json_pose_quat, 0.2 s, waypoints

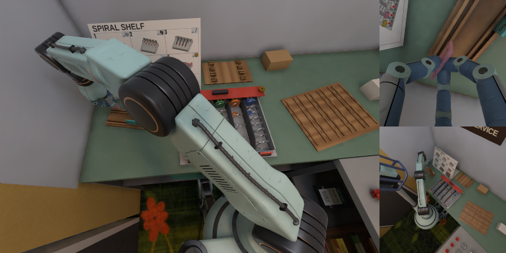R 419 503 81, 6 -2 -100, -98 21 -6, 1, tips 0 -11 147, 6 5 145, -6 5 146. Base. Camera 40 205 602, 42 -4 -90, -9 -100 0
{"arm": {"position": [0.419, 0.503, 0.081], "rotation": [0.017, -0.628, 0.777, -0.025], "gripper": 0.001, "thumb": [0.000, -0.011, 0.147], "index": [0.006, 0.005, 0.145], "middle": [-0.006, 0.005, 0.146]}, "base": [0.000, 0.000, 0.000]}

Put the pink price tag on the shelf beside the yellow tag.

{"arm": {"position": [0.412, 0.479, 0.118], "rotation": [0.015, -0.569, 0.822, -0.026], "gripper": 0.000, "thumb": [0.000, 0.003, 0.140], "index": [-0.006, -0.004, 0.137], "middle": [0.008, -0.005, 0.136]}}
